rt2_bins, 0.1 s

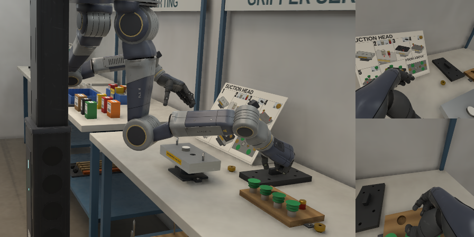R 472 -380 122, 29 51 -81, 87 -50 0, 20, tips 15 22 125, 15 71 126, 6 43 74, -10 40 66, -22 39 60. L 419 163 215, -5 -60 -80, -100 9 0, 96, tips 15 12 123, 21 -106 124, 4 -106 125, -13 -107 122, -28 -104 102. Base. Camera -358 -1336 514, 45 87 -21, 89 -45 6

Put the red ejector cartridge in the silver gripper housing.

0 133 111 124 129 128 121 202 128 128 128 128 128 128 128 128 128 128 128 128 128 128 128 128 128 128 128 128 128 0 128 128 128 128 128 128 128 128 128 128 128 128 128 128 128 128 128 128
